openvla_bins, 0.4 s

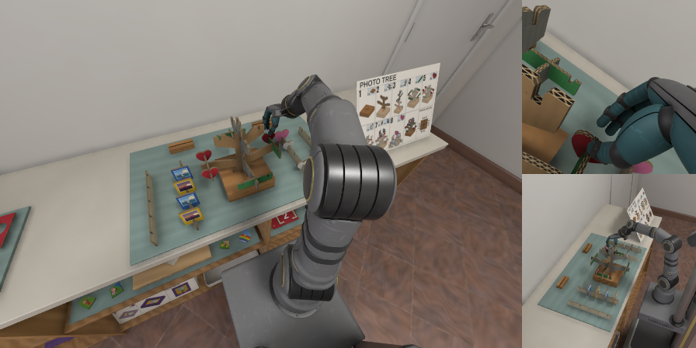R 24 -152 650, -26 65 71, -41 -74 53, 17, tips 13 24 104, 17 54 105, 4 54 105. Base. Head -23 51. Camera 577, 0 -63 -78

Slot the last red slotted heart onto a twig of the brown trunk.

171 121 135 132 139 119 55 128 128 128 128 128 128 128 128 128 128 128 128 128 128
